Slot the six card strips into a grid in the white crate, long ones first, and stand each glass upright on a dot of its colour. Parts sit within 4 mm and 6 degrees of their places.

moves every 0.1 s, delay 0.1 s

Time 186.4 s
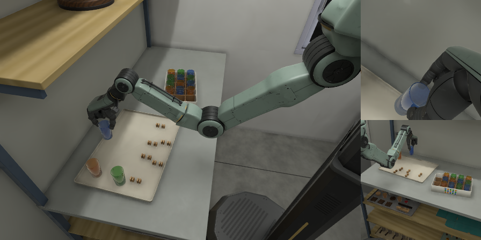C544 R424665413497600501402496521025t520524648i520585650m508552578r487550570e532646397

R534496542m500501498r500501498
R534497543
R534498543
R535500543
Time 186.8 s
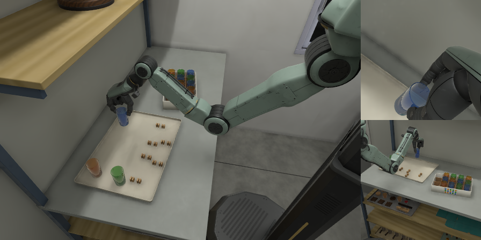C544 R439662432497600501402496520026t520524648i520585650m508553576r487551567e541651405

R534500542
R534500542
R534500542
R534501542
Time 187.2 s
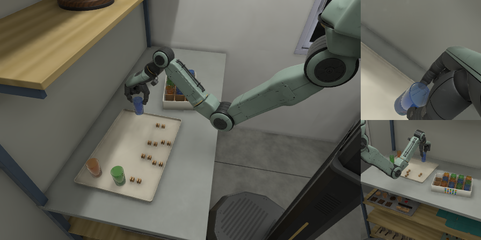C544 R455662451497600501402497520026t520524648i520585650m508554575r487551567e549654414

R534500542
R534499541
R533500541
R533500542
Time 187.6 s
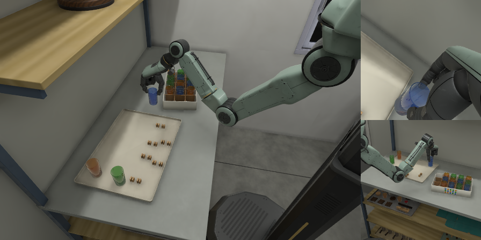C544 R470662469497600501402497520026t520524648i520585650m508554575r487551567e556655422

R533500541
R528501534
R521502526
R512502514
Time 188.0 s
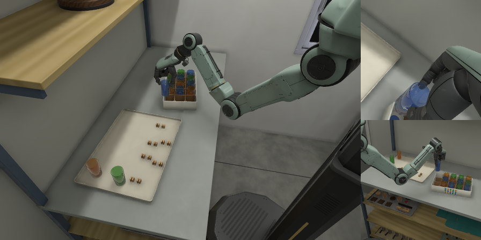C544 R484663487497600501402497520026t520524648i520585650m508554575r487551567e563654431

hold
hold
hold
R499512500500500499500
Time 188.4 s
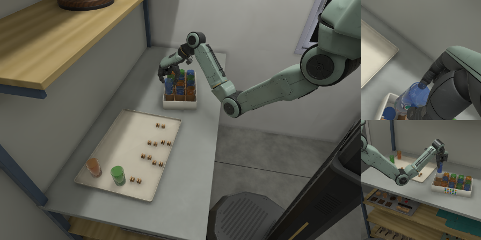C544 R487663490497600501402497520026t520524648i520585650m508554575r487551567e564654432

R499525501499500498500
R499534500
R499536500
R500532499
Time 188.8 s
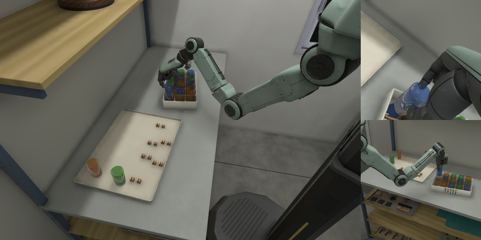C544 R487673491499600500402500520026t520524648i520585650m508554575r487551567e565656430

R501526499
R501517500
R500509500
R500503500
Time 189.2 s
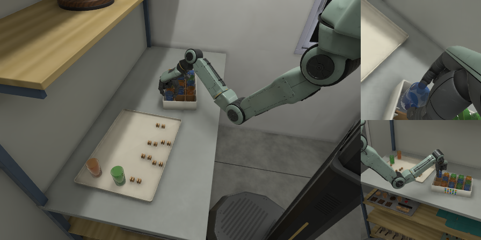C544 R487685490499600500402499520026t520524648i520585650m508554575r487551567e568659427

R500501500
hold
Rt500512498r499501500
Rt499509499i501491499r500501500
R500500500t500503500i500497500
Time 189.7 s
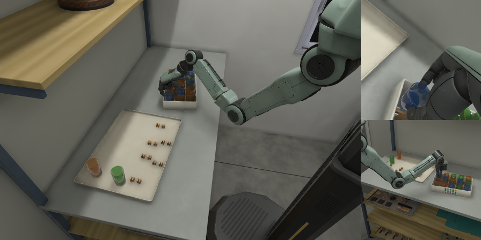C544 R487685491499600500402499520026t520524648i520584650m508554575r487551567e568659427

Rt501500500i500501500r501499500
R500500500t501500500r500499500
Rt501500500i500501500
Rt500499500i500501500
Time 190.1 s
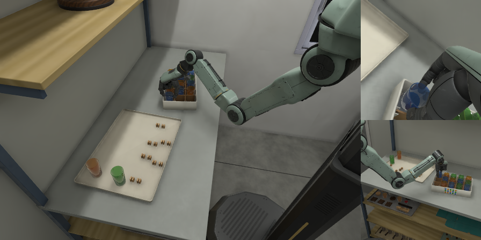C544 R487685491499600500402499520028t520523649i520586650m508554575r487551567e568659427

Rt500497500i500503500
Rt500494500i500509500m500499504r500499504
Ri500510500m500499507r500499506
Rt500498500i500506500m500501508r500499506
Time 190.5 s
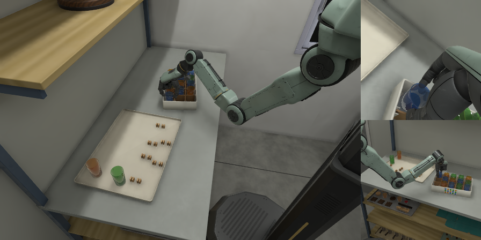C544 R487685491499600500402499520032t520520649i520589650m508553576r487550568e568659427

R499491497i500501500m500500507r500499507
R497478492m500500507r500499506
R491478478r500499505
R485487461499500500500m500500504
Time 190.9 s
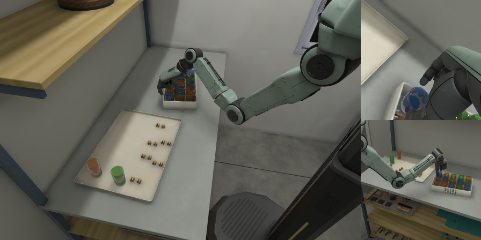C544 R486681489499600500402499520037t520518649i520595650m508553586r487549577e567659427

R482494451498500500500r500500502
R481496448498500501500r500500501
R481498449498500501500
R482499450498500500500
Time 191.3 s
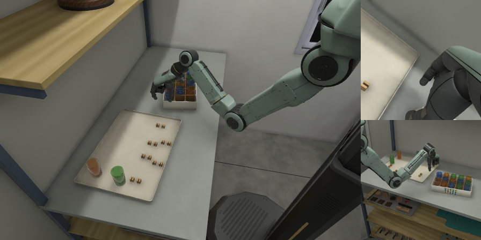C544 R479676469498600498402499521037t520518649i520594650m508553590r487548580e565662418

R481499450498500500500
R481500449498500500500
R481499449497500501500
R481499449
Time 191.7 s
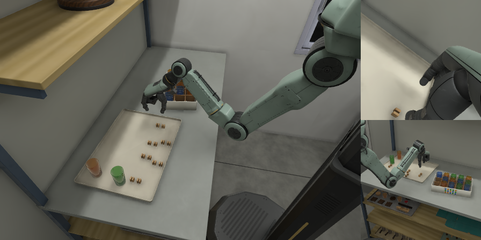C544 R470676446498600496402499521037t520518649i520594650m508553590r487548580e564665408

R482500450498499500500
R481500450498499501500
R481500450498500501500
R481500450498500501500
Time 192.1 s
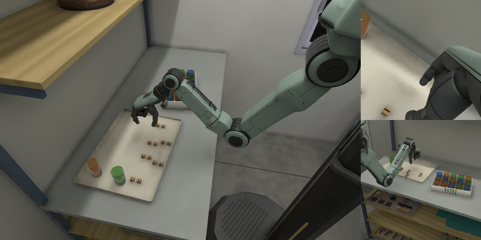C544 R461676423497600493402499521037t520518649i520594650m508553590r487548580e561665399

R481500450498500501500
R481500449498500501500
R481500449
R482500450498500500500
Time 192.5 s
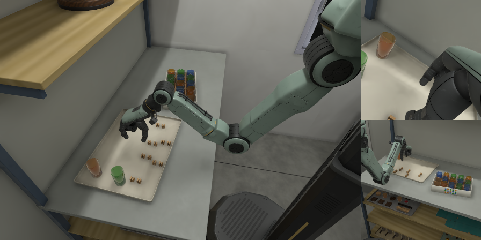C544 R453676400496600491402498521037t520518649i520594650m508553590r487548580e558665391

R482500450497500501500
R481499450
R484501456
R487502465498500500500
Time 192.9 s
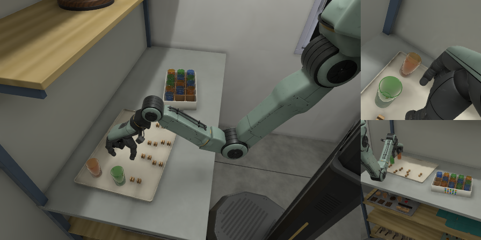C544 R444676378496599488402498521037t520518649i520594650m508553590r487548580e552662383

R492502479
R497500493499499501500
hold
R501500501
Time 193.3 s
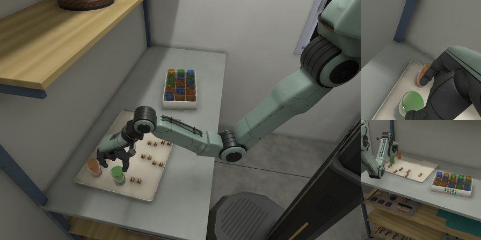C544 R440677367496599487402499521037t520518649i520594650m508553590r487548580e550661379

hold
R500506500
R501514501
R501518501
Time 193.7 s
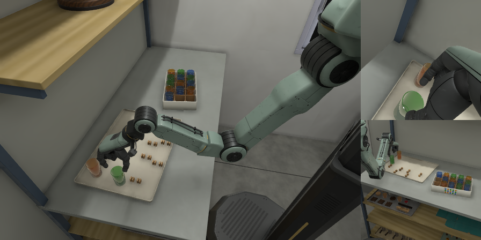C544 R440678367495599487402498520037t520518649i520594650m508553590r487548580e550661379

R501516500
R500512500t500504500i500496500
R500508500t500505500i500495500
R500504500i500495500
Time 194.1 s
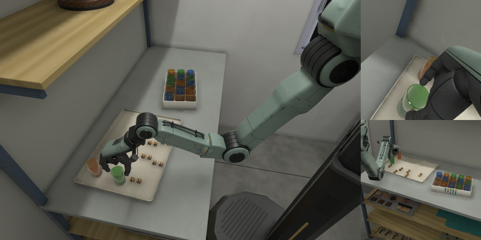C544 R441685368496599487402498520036t520518649i520594650m508553590r487548580e553663379

Rt500504500i500495500
Rt500504500i500495500
Rt500504500i500495500
Rt500500499i500499500
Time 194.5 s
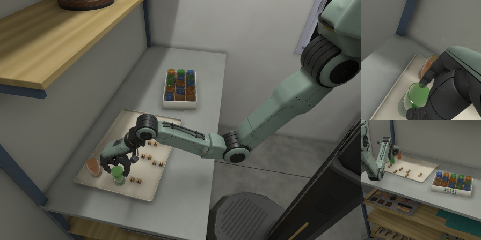C544 R441686368495599487402498520028t520523649i520588650m508553590r487548580e553663379

Rt500504499i500496499m500500499r500500499
Rt500509498i501491498m500500496r500500497
Rt501513498i502487498r500500496
Rm500500496
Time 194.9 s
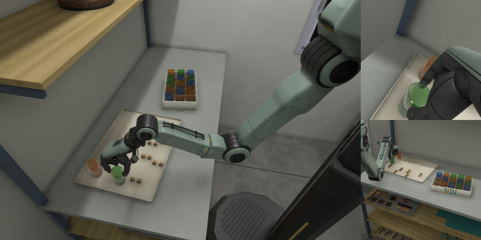C544 R441686368495599487402498520026t519525648i520586650m508553587r487548578e553663379

R500489500500501500500t501513498m500500496r500500497
R501473501m500500496r500500497
R505463510500502500500m500500496r500500497
R511461523500504500500m500500496r500501497
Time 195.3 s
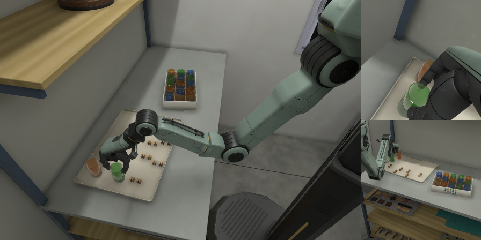C544 R441678368495599487402498522025t519525648i520585650m508553582r487548574e552662379

R518467535500506500500m500500496r500501497
R522476544500506500500
R524485548500506499500m500501497r500501497
R524491549500506499500
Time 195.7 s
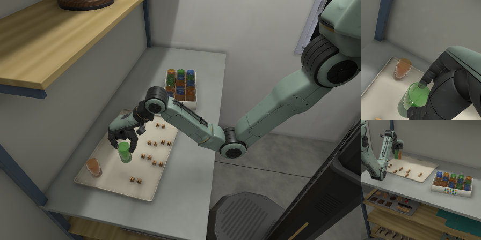C544 R449665384493599487405497530025t519525648i520585650m508553578r487549571e551662384

R524494549501506499500
R525496549501505499500m500500499r500501498
R525497550500505499500
R525498550500506499500
